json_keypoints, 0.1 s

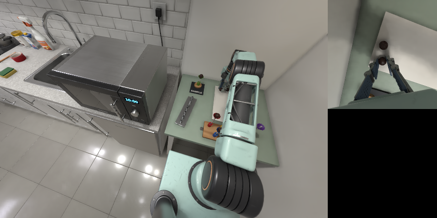R 721 -104 34, 4 -7 -100, -83 -56 0, 27. Camera -14 155 723, 51 15 -85, 29 -96 0
{"arm": {"points": [715.6, -95.7, 153.9, 740.3, -90.4, 34.2, 701.0, -116.8, 34.3]}}

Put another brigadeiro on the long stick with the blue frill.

{"arm": {"points": [715.6, -95.8, 159.9, 739.3, -91.1, 40.2, 702.0, -116.2, 40.3]}}
